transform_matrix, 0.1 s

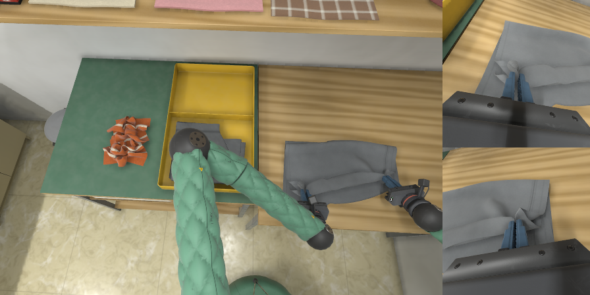R 799 -194 47, 69 37 -62, 48 -88 0, 3. L 632 101 48, 75 22 -62, 28 -96 0, 8. Base. Camera 333 332 1046, 34 13 -93, 35 -94 -1
right matrix: 0.544 0.478 0.689 0.799 0.297 -0.878 0.375 -0.194 0.784 0.001 -0.620 0.047; gripper: 0.003
left matrix: 0.594 0.279 0.755 0.632 0.175 -0.960 0.217 0.101 0.785 0.004 -0.619 0.048; gripper: 0.008
base: 0.000 0.000 0.000

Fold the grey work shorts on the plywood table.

right matrix: 0.475 0.478 0.739 0.800 0.257 -0.879 0.402 -0.194 0.842 -0.001 -0.540 0.055; gripper: 0.000
left matrix: 0.518 0.287 0.805 0.632 0.155 -0.958 0.242 0.101 0.841 0.000 -0.541 0.054; gripper: 0.007
